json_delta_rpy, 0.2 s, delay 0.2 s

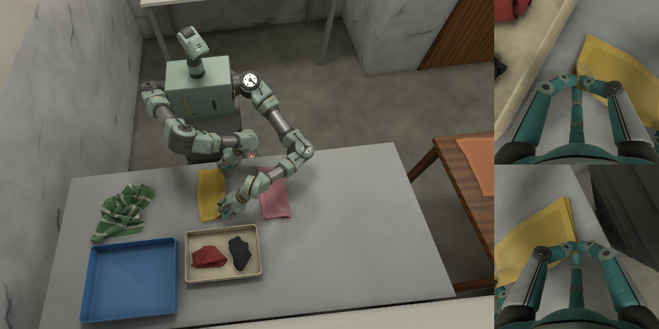R 301 48 846, 0 -58 -82, -50 71 -50, 1, tips 0 -8 146, 7 4 148, -8 5 146. L 532 48 843, 9 -57 -81, -50 -73 47, 4, tips 0 12 147, 9 -1 146, -8 -4 145. Base. Camera 953 177 2029, -48 -1 -88, 9 99 -5

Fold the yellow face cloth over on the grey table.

{"right": {"position": {"x": 0.3, "y": 1.8, "z": -2.8}, "rotation": {"roll": 0.6, "pitch": 0.0, "yaw": 0.0}, "grip": 0.23}, "left": {"position": {"x": 0.1, "y": 2.1, "z": -2.5}, "rotation": {"roll": 0.3, "pitch": -0.1, "yaw": 0.0}, "grip": 0.21}}
